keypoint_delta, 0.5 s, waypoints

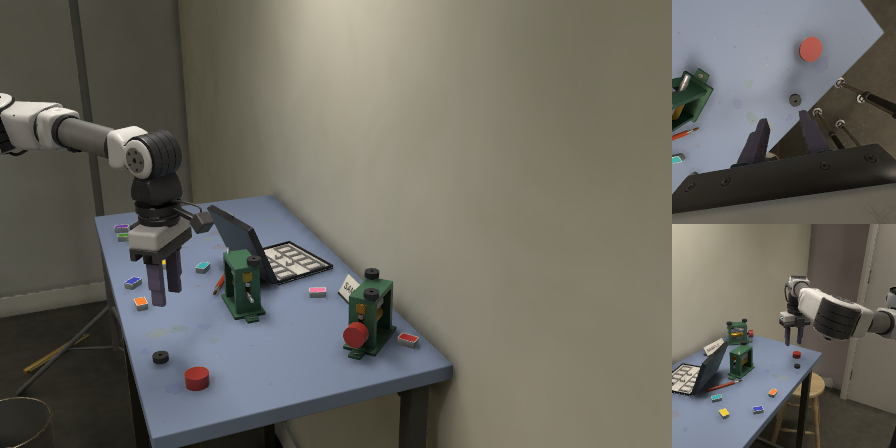R -269 484 984, 0 100 0, -27 0 -96, 41. Base. Camera 603, 0 35 94, 100 0 0

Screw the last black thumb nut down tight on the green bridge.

R486567481483501504516501499 B500500500
